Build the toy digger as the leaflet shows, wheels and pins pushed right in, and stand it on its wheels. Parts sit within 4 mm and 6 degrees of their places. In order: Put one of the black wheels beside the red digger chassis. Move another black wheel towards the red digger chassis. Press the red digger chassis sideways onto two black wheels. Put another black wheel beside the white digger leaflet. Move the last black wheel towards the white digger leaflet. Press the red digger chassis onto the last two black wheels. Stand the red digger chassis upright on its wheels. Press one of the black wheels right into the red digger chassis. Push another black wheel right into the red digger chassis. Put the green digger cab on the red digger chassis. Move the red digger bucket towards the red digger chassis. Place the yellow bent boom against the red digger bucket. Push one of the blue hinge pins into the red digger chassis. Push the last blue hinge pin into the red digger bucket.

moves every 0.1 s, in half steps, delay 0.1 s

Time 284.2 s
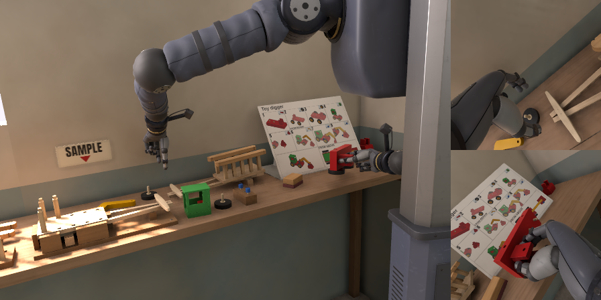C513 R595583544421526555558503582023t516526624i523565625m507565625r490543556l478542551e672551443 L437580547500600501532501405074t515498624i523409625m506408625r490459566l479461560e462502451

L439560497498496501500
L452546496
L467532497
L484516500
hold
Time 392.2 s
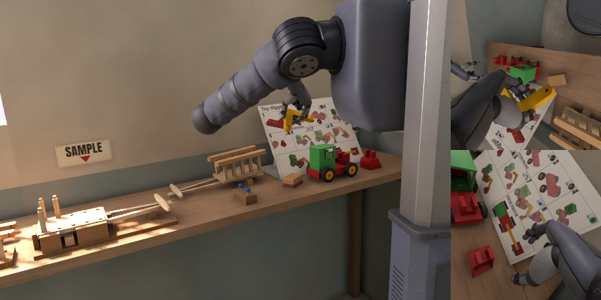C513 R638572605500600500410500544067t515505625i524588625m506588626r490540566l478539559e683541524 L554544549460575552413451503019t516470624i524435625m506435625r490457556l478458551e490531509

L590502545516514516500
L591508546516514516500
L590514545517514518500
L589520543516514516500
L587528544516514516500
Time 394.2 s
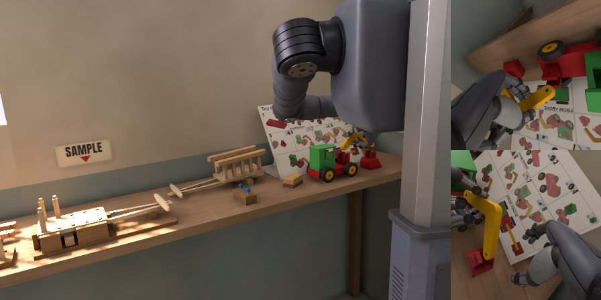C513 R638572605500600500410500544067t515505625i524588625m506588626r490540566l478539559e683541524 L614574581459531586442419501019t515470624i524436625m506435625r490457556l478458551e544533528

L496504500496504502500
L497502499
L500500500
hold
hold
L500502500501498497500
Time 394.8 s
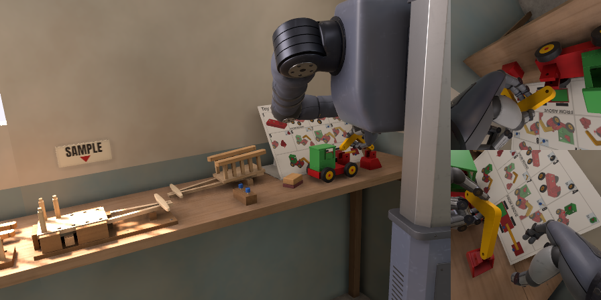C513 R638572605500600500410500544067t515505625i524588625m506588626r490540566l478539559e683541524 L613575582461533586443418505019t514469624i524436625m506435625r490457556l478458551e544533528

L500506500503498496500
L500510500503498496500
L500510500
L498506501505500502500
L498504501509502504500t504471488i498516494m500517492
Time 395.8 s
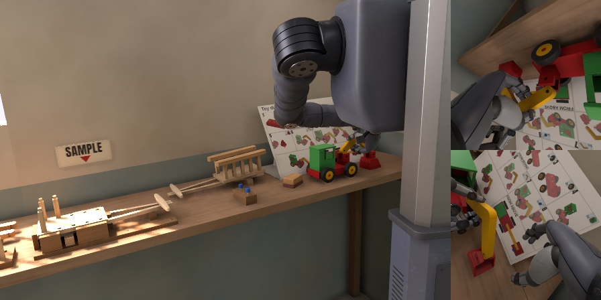C513 R638572605500600500410500544067t515505625i524588625m506588626r490540566l478539559e683541524 L614577581460511591448416487019t515470624i524436625m508435625r490457556l478458551e546540523

L502506495512502505500
L501510497505502502500e503518485
L499514498503500501500e502522483
L499514498501500502500e505518484
L502514499499500503500e507514487
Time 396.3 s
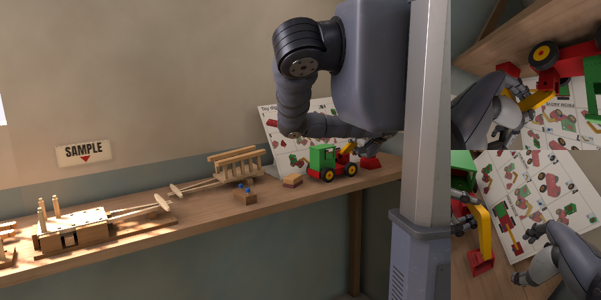C513 R638572605500600500410500544067t515505625i524588625m506588626r490540566l478539559e683541524 L614580580461501592451415480019t515470624i523436625m506435625r490457556l478458551e547545519

L502514499497500504500
L501512502497500506500
L501506502
hold
hold
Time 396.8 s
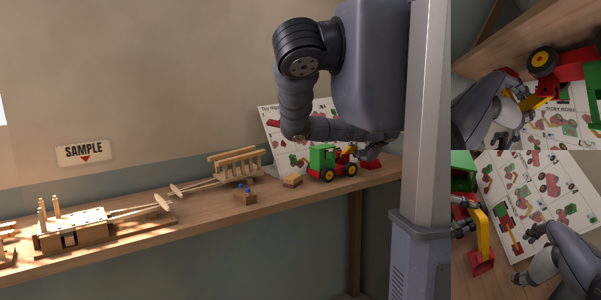C513 R638572605500600500410500544067t515505625i524588625m506588626r490540566l478539559e683541524 L614583580461501592454413482019t515470624i523436625m506436625r490457556l478458551e549546518

L500500500
L500498500
L499498498
L497498499
L497500499
L500502500
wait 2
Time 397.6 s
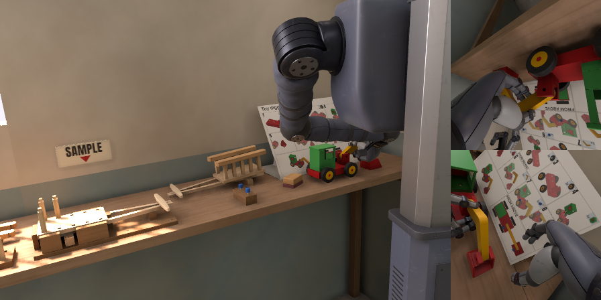C513 R638572605500600500410500544067t515505625i524588625m506588626r490540566l478539559e683541524 L614582580461501592454413482019t515470624i523436625m506436625r490457556l478458551e549546518

L500500500
L500498500
hold
hold
L500500500
L500502500
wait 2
Lt501485496i499508498m500508497
Lt501500500i500501500m500501500
Lt500501500i500498500m500499500
L500500500t500502500i500497500m500497500
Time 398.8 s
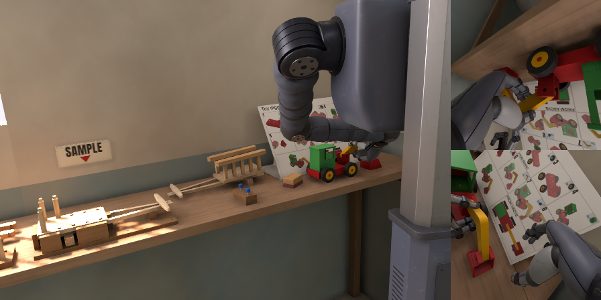C513 R638572605500600500410500544067t515505625i524588625m506588626r490540566l478539559e683541524 L614583580461501592454413482022t515472624i523435625m507435625r490457556l478458551e549546518

Lt500502500i500496500m500496500
Lt500508500i500492500m500492500r500501502l500501501
Lt500508500r500503503l501503503
Li501496500r500502506l501502505
Lt500502500r500501504
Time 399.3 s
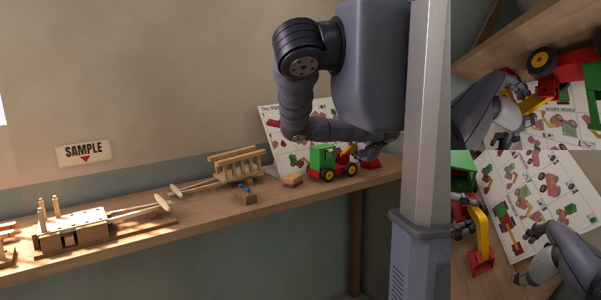C513 R638572605500600500410500544067t515505625i524588625m506588626r490540566l478539559e683541524 L614583580461501592454413482038t515480624i523427625m507427625r490459558l478461553e549546518

Lm500499500l500500502
L508500482i500499500r500500502l500500502
L523500446
L525498441r500500502e518524474
L514498467r500500502l500500502
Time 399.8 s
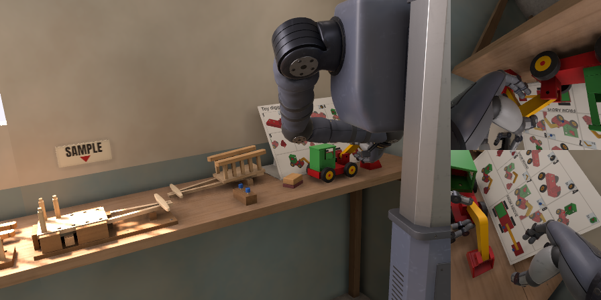C513 R638572605500600500410500544067t515505625i524588625m506588626r490540566l478539559e683541524 L618583573461502592454413482041t515481624i524426625m507425625r490460563l478461557e551549515

hold
Lr500500502
hold
hold
hold
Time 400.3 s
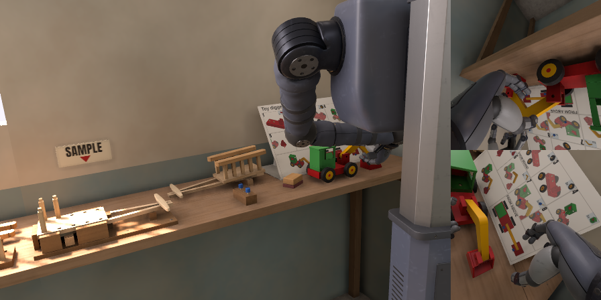C513 R638572605500600500410500544067t515505625i524588625m506588626r490540566l478539559e683541524 L618583571461502592454413482041t515481624i524425625m507425625r490460566l478461559e552550514

Lt500503501i499495502m499504498
Lt500512501i497485502m498517487
Lt500523500i495477500m499529468
Lt500526498i494477497m501524459
Lt501519498i495485497m501511467
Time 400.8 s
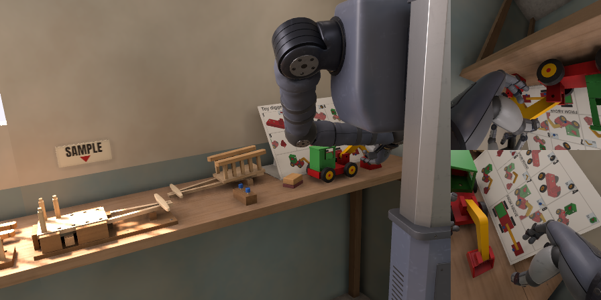C513 R638572605500600500410500544067t515505625i524588625m506588626r490540566l478539559e683541524 L618583571461501592454413482055t515499625i520405627m505451601r490460566l478461559e552550514

Lm501502486
Lm500501494
Lt500501500m500500496
Lm500500497
Lt499495501i499502500
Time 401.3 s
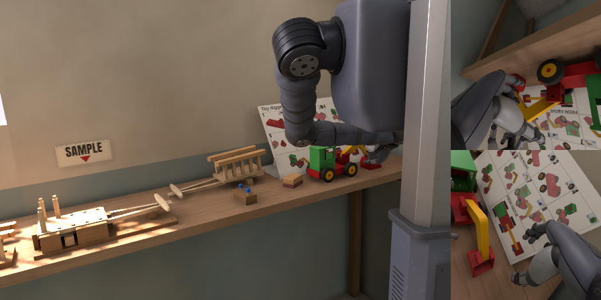C513 R638572605500600500410500544067t515505625i524588625m506588626r490540566l478539559e683541524 L618583570461501592454413482071t515513623i516396624m506457575r490460566l478461559e552550514

L497500490495498496500t499487501i499510501
L495502478487496489500t500486501i500512500
L494502467480492484500t500489501i500510500
L492502461475490479500i500510500
L491502457472490479500i500513500
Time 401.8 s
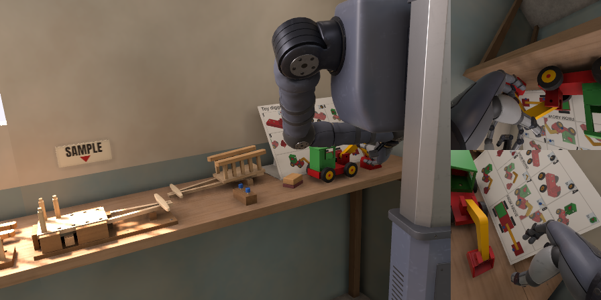C513 R638572605500600500410500544067t515505625i524588625m506588626r490540566l478539559e683541524 L617583565458516589447416489048t515496627i515410625m506457574r490460566l478461559e549552512

L489504458472490479500t500498498i500511500e478502501
L488502461474490478500t500493499i500511500e473488517
L485502465474488478500t500490500i500505500e469488514
L483504468473488476500t500489500i500506500e467504497
L477504474475486475500t500489500
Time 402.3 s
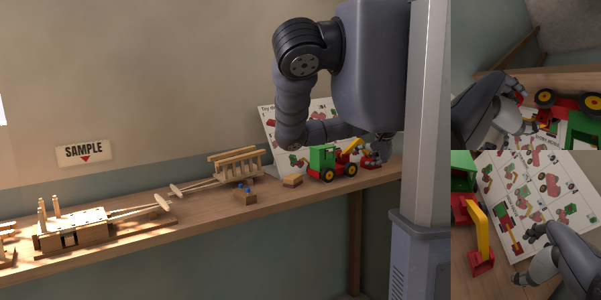C513 R638572605500600500410500544067t515505625i524588625m506588626r490540566l478539559e683541524 L614586554456547577430429504032t515488625i515426626m506457574r490460566l478461559e541552512

L473506476477486474500t500491500
L471504479478486476500t501494499i501509498m500500499r500500499l501500500
L467504481479486475500t500501500i500501500m500499500r499500500
L464506483479486475500t500494499i500505499m500499500
L455506484481484474500t500499500i499497500m500500501r500500501
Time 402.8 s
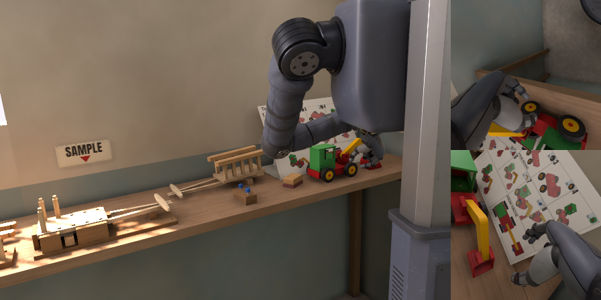C513 R638572605500600500410500544067t515505625i524588625m506588626r490540566l478539559e683541524 L606588547462572559414449507019t515478624i516432625m506456574r490460566l479461559e528557505

L447504486483482473500i499497500
L438504486485480472500
L434504488486478474500
L424504486488478474500
L413504486491476475500
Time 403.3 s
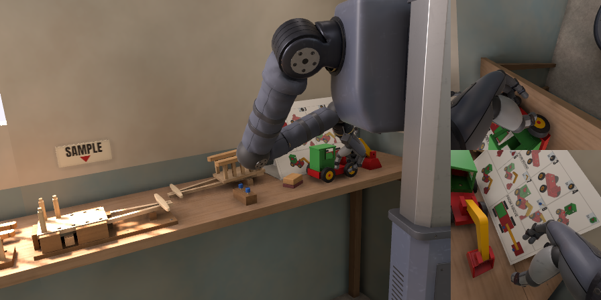C513 R638572605500600500410500544067t515505625i524588625m506588626r490540566l478539559e683541524 L590590542474588540404474496018t515477624i515430625m506456575r490460566l479461559e508559491

L403504484492476477500
L397502483495474478500
L396500481498474483500
L396498479500476487500
L397496478503478489500
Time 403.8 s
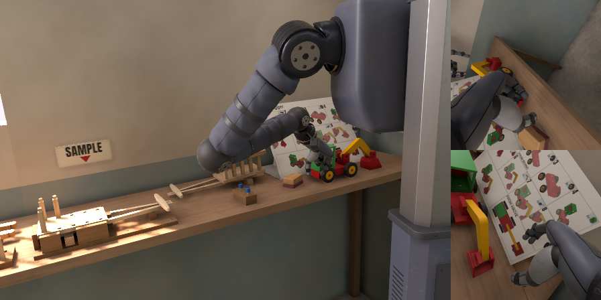C513 R638572605500600500410500544067t515505625i524588625m506588626r490540566l478539559e683541524 L563590537485594531404493474018t515477624i515430625m506456575r490460566l479461559e481549469

L399494477505480493500
L398492476505480497500
L398490476505480497500
L398486480507480501500
L399484482507482505500
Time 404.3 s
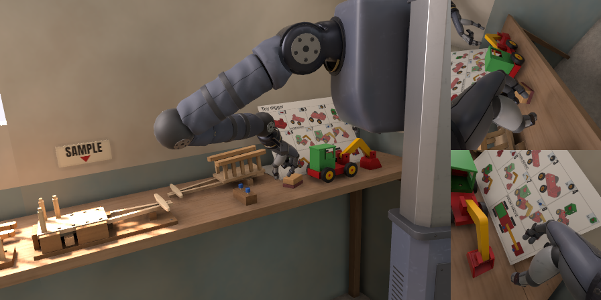C513 R638572605500600500410500544067t515505625i524588625m506588626r490540566l478539559e683541524 L535588531484593532411500455018t515477624i515430625m506456575r490460566l479461559e463521452

L417486486507486505500
L440488489506490506500
L451490493505492504500
L456492494505494504500
L460494494505494504500
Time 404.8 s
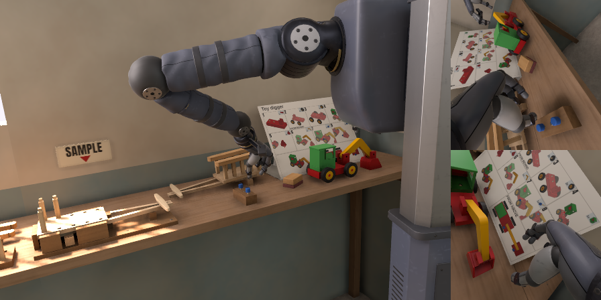C513 R638572605500600500410500544067t515505625i524588625m506588626r490540566l478539559e683541524 L516584528477590536416500446018t515477624i515430625m506456575r490460566l479461559e457494454

L463492495504494503500
L475494495
hold
L499500498500498500500
hold
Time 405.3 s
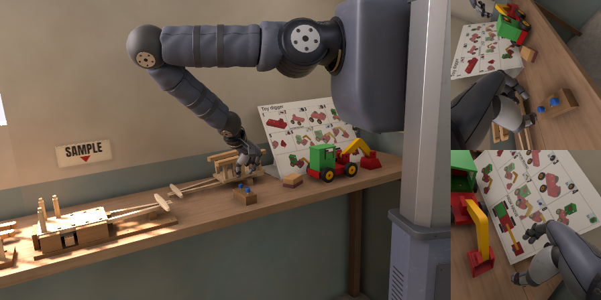C513 R638572605500600500410500544067t515505625i524588625m506588626r490540566l478539559e683541524 L509583527474589537418499443018t515477624i515430625m506456575r490460566l479461559e457485457

L500502500
L497510504
L493518508
L491526512
L489532513
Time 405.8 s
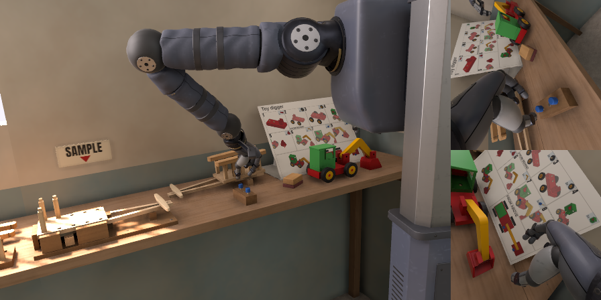C513 R638572605500600500410500544067t515505625i524588625m506588626r490540566l478539559e683541524 L508586528474589537418499443018t515477624i515430625m506456575r490460566l479461559e457491455

L489532513
L491528512
L494522510
L497518506
L497510504
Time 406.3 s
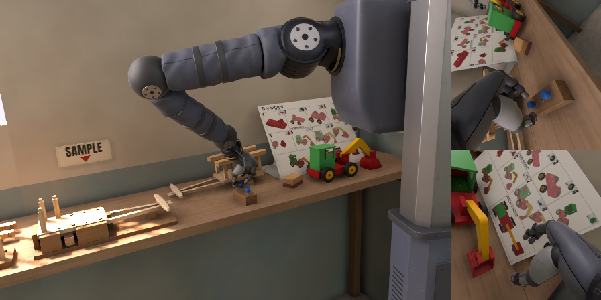C513 R638572605500600500410500544067t515505625i524588625m506588626r490540566l478539559e683541524 L506593531474589537418499443018t515477624i515430625m506456575r490460566l479461559e458503450

hold
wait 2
Rt500491500i500509500m500509500 Lt500492500i500507500
Rt501483499i500514500m500518500 Lt500489500i501511500
Rt501485498i500513499 Lt500489500i501511500
Ri500508498m500509499 Lt500498499i500502499m500500499
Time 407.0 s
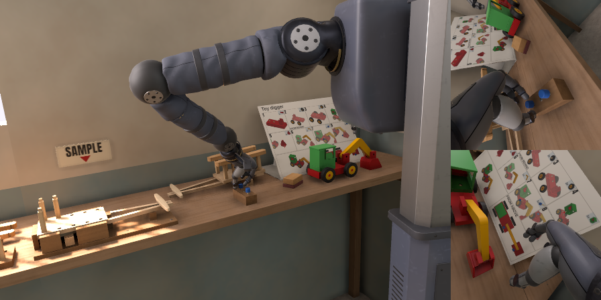C513 R638572605500600500410500544093t515492624i524600626m506601626r490540566l478539559e683541524 L505594531474589537418499443006t515468624i516438625m506457575r490460566l479461559e458504450

Ri500504499 Lt501494498i501506498m500500498r500500498l500500499
Rm500501500 Lt501489496i502511496m500500497r500500497l500500497
Ri500501500 Lt501488496i502512496m500500497r500500497
Lm500500497r500500497l501499497
Lt501489497m500500497r500500497
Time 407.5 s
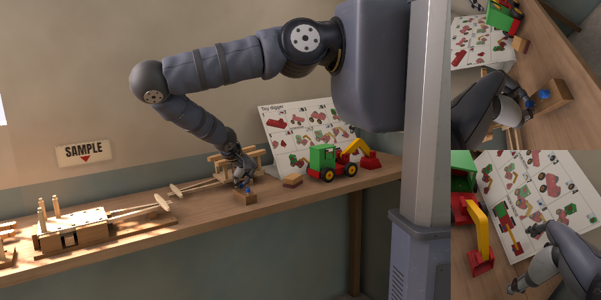C513 R638572605500600500410500544096t515488623i524606624m506606625r490540566l478539559e683541524 L505594531474589537418499443002t515465623i516441624m506456571r490460563l479461556e458504450

Lm500500497r500500497l501499498
Lm500500497r500500497l500500498
hold
R493488492498504496500 L500496500m500500497r500499497l500500498
R481468481496510493500 L500492500
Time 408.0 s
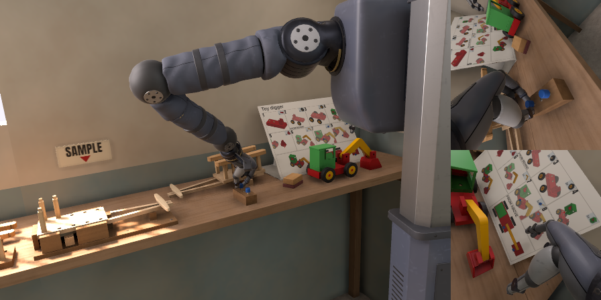C513 R637571604501600499411501545096t515488623i524606624m506606625r490540566l478539559e683541524 L505594531474589537418499443002t515465623i516441624m506456567r491460559l479460553e458503450

R465454469495518487500 L500484500m500500497l500499498
R454452457493526483500 L499478498r499499499
R447464452492528481500 L499472498
R447482452491530480500 L502466499m500499499r499499499l500499500
R447496452491530480500 L504460503501502502500
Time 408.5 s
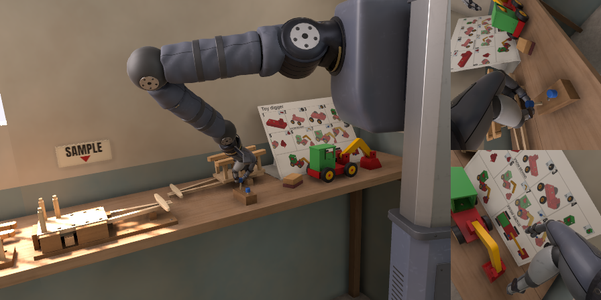C513 R625561593515598491425517564096t515488623i524606624m506606625r490540566l478539559e680541525 L505587531474589537418499443002t515465623i516441624m507456564r490458557l478459551e457493454

R447506452490530482500 L501454506505504504500
R447516452490530482500 L501452511512510509500
R447526452491528480500 L506454515519516515500
R450540454492526481500 L511466517521520518500
R455556459491524484500 L516482516522520520500
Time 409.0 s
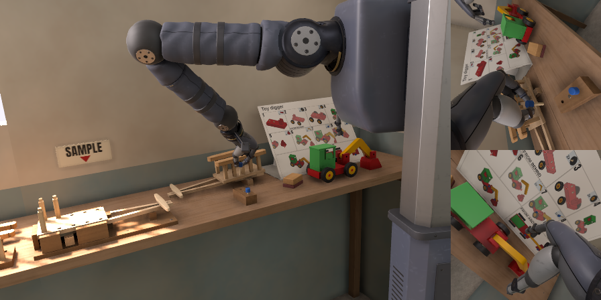C513 R611567579528593478450534579096t515488623i524606624m506606625r490540566l478539559e668544527 L507575535470581551412497452002t515465623i516441624m507455563r490458556l478458551e458483457

R464558467492520486500 L525498513523520522500
R475546475495514491500 L533508511525520521500
R485528485499508494500 L541512508525518521500
R494512494 L547514507524516523500
R499504498500500500500 L552516508524516523500
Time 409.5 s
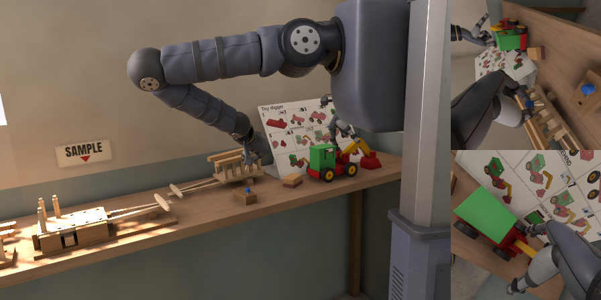C513 R605577573533590471463541583096t516488623i524606624m506606625r490540566l478539559e662548525 L516576539466560573407487467002t515465623i516441624m507455563r490458556l478458551e458503451

L559516509526516522500
R501500502 L563518507524514523500
L567516507525512525500
L574514506525512525500t502489497r500499499
L577514504525510525500
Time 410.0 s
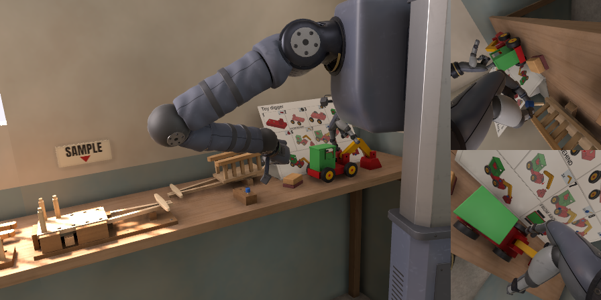C513 R605577573533590471462541583096t516488623i524606624m506606625r490540566l478539559e662548525 L534580541466533588407473474002t515465624i516441624m507455563r490458556l478458551e469533446

L582518504525508525500
L587526501525508525500
L588532498524506523500
L583538494523504522500
L571536493519504519500
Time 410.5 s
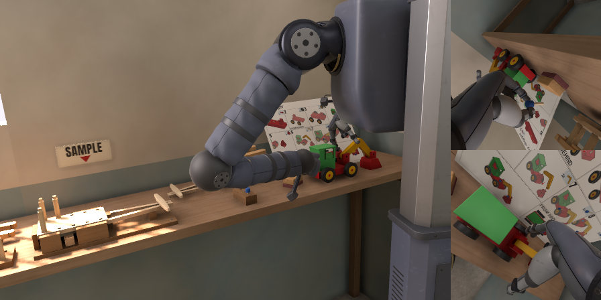C513 R605577573533590471462541583096t516488623i524606624m506606625r490540566l478539559e662548525 L557586542467503594414458471002t515465624i516441624m507455563r490457556l478458551e492557442

L553528494515504515500
L532518496507502508500
L512508501502502504500
hold
hold
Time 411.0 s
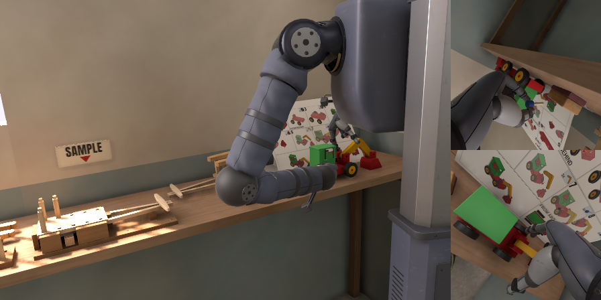C513 R605577573533590471462541583096t516488623i524606624m506606625r490540566l478539559e662548525 L565590541469494595417454469002t515465624i516441624m507455563r490457556l478458551e500562441

hold
hold
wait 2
L519488485503500501500
L543476470508502502500
L566470467513504507500
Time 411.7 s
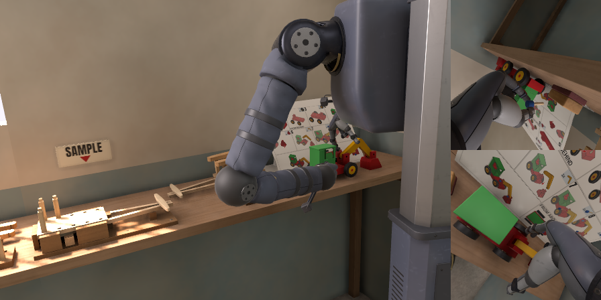C513 R605577573533590471462541583096t516488623i524606624m506606625r490540566l478539559e662548525 L568588539469492595417454469002t515465624i516441624m507455563r490457556l478458551e503563439

L581470474514506509500
L591480492516506509500
L593490513517506511500
L593500529516508509500
L590506540516508509500
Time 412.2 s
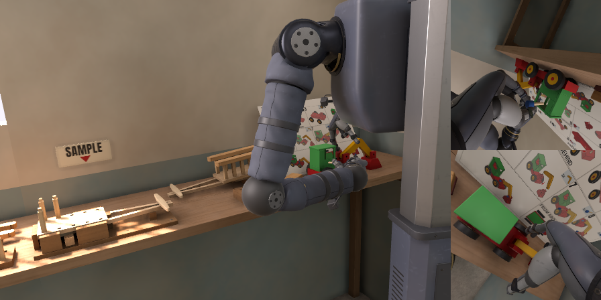C513 R605577573533590471462541583096t516488623i524606624m506606625r490540566l478539559e662548525 L592582537475476594419452466002t515465624i516441624m507455563r490457556l478458551e521571442

L580516552515508508500t502488496i501510497
L570524562513506507500
R500500500 L555528568510506506500
L541528567507506505500i502512496
L516520555
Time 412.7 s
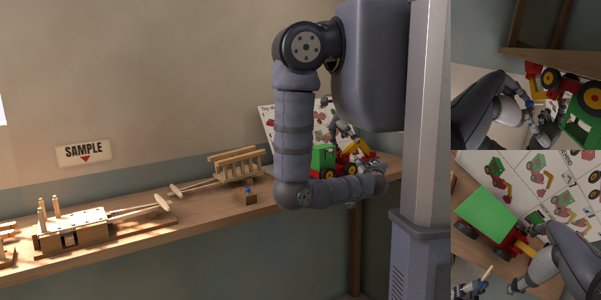C513 R606577573533590471462541583096t516488623i524606624m506606625r490540566l478539559e662548525 L611587553483462591421451464002t515465624i516440625m507455563r490457556l478458551e537574461

L497508540501502502500
L491502521
hold
hold
L500498500
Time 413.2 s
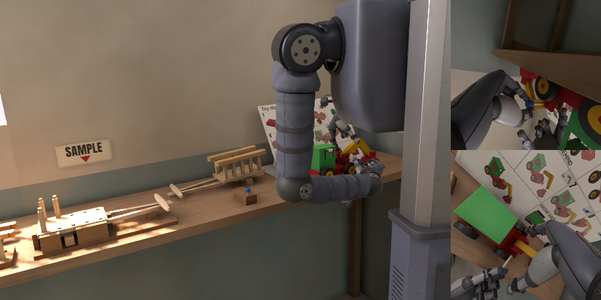C513 R605577573533590471462541583096t516488623i524606624m506606625r490540566l478539559e662548525 L612589560484461591421450465002t515465624i516441625m507455563r490457556l478458551e537574465

hold
hold
hold
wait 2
R501506497 L499500503500498500500
R503512496 L498500505497498499500
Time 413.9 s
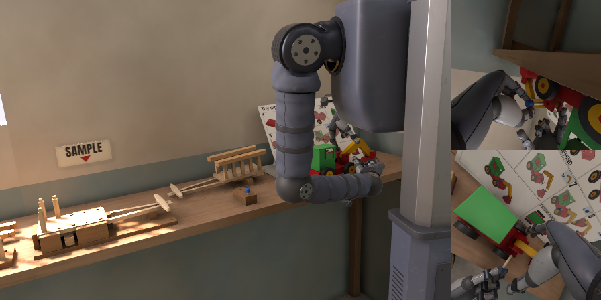C513 R606578573533590471462541583096t516488623i524606624m506606625r490540566l478539559e662549524 L612589560484461591421450464002t515465624i516441625m507455563r490457556l478458551e537574465

R505516493 L497498506
R506518490 L497496506497498499500
R506512490 L497498506
R504504491 L500498504
L499500503
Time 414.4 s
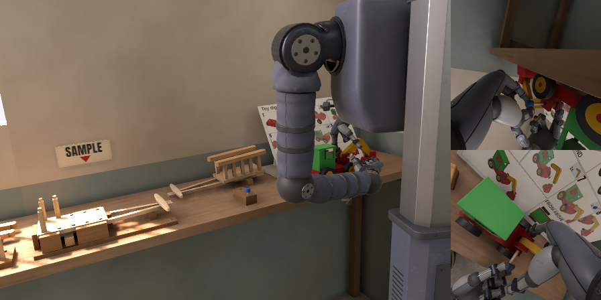C513 R607581571533590471462541583096t516488623i524606624m506606625r490540566l478539559e664550522 L611588562482463591421450464002t515465624i516441625m507455563r490457556l478458551e538574465

hold
R500500500
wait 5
L499500503
L497500504t502486495i502514495
L497500504
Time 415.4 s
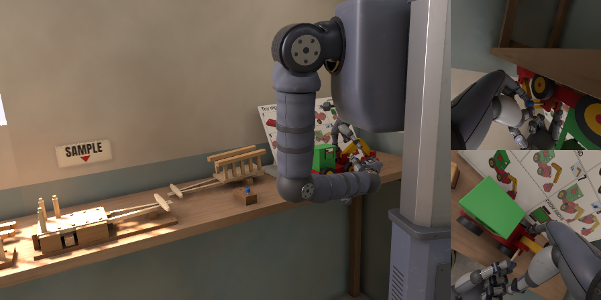C513 R607581571533590471462541583096t516488623i524606624m506606625r490540566l478539559e664551522 L611589562482463591421450464002t515465624i516441625m507455563r490457556l478458551e538574466

R502500499 L497498504i502515495
R501500497 L498498505
R503500496 L498500505
R501500497
hold
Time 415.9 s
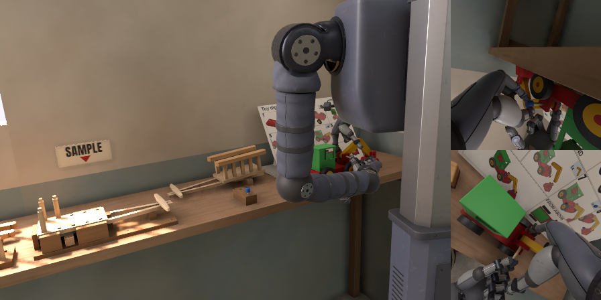C513 R607581570533590471462541583096t516488623i524607624m506607625r490540566l478539559e664551522 L610588563483463591421450464001t515464623i516441625m507455563r490457556l478458551e538574466

hold
Ri500498501
hold
Ri499497501
hold
Ri500497501
R501500497i500497501 L499498503
R503500496 L498498505
R504500495 L497498506
R503500494 L495498507
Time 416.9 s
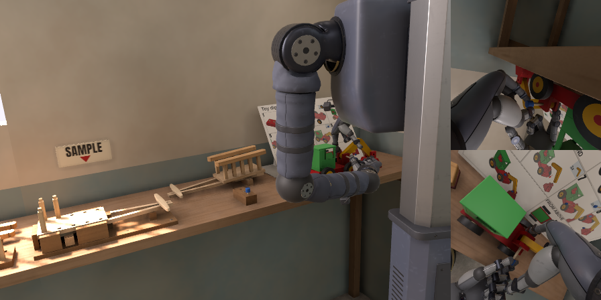C513 R607581570532590471462540583096t515488623i523606624m506607625r490540566l478539559e664551522 L610588564483463591421450464001t515464623i516441625m507455563r490457556l478458551e538574467

L496498509
hold
Ri500495502 L496498505
R500500500m500498500 L497498499
R499500503i500494502 L499498498
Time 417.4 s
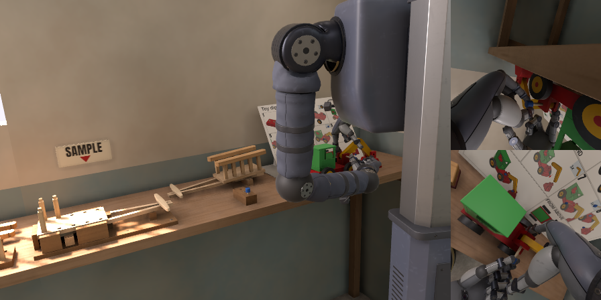C513 R607581570532590471462540583096t515488623i524608624m506608625r490540566l478539559e664551522 L610588564483463591421450465001t514464623i516441625m507455563r490457556l478458551e538574467

R499500503m500498500
Rm500499500
hold
Rm500501500
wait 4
Ri500497501
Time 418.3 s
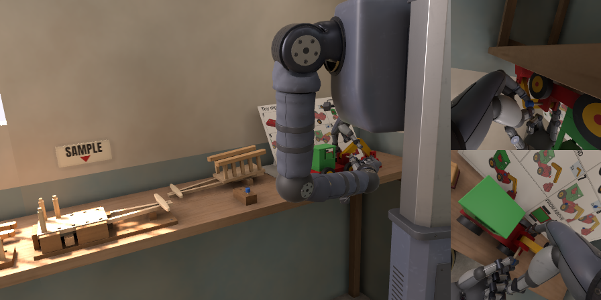C513 R607581571533590471462541583096t515488623i524605624m506607625r490540566l478539559e664551522 L610588564482463591421450464003t515465624i516440625m507455563r490457556l478458551e538574467

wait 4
Ri499497501
hold
hold
hold
Lt502490497i502511496
Lt501497499i501503499
Lt500501500i500499500
Lt500502500i500498500
Ri500498500 Lt500503500i499497500
Lt500505500i499496500r500500501
Lt500507500i499494500m500499503r500501502l500500503
Lt500507501i500495500m500501507r500502506l501502505
Ri500498501 Lm500501504r500501504l501503504
